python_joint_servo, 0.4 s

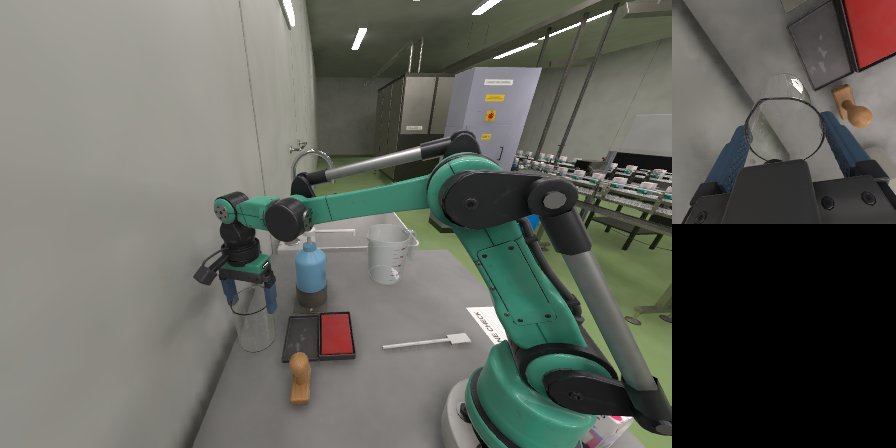R joints -20 36 107 0 90 82, 384 140 130, 0 0 -100, -88 -47 0, 69. Camera 62 271 421, 61 -68 -40, -74 -67 0
arm.servo_j([-0.350, 0.622, 1.861, 0.000, 1.570, 1.428])
arm.gripper.move(0.069)

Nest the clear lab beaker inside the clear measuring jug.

arm.servo_j([-0.275, 0.226, 1.682, -0.001, 1.570, 1.354])
arm.gripper.move(0.063)
